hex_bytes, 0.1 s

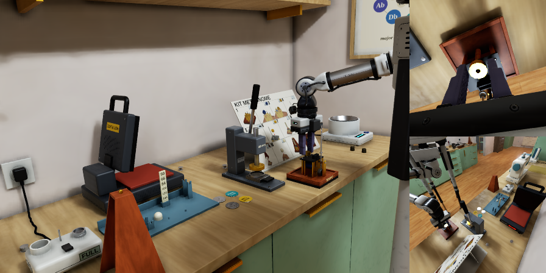R 336 343 1077, 0 100 0, 85 0 53, 29. Camera 446, -2 24 97, 100 7 0

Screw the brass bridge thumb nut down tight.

7F57F1803806810545BC0
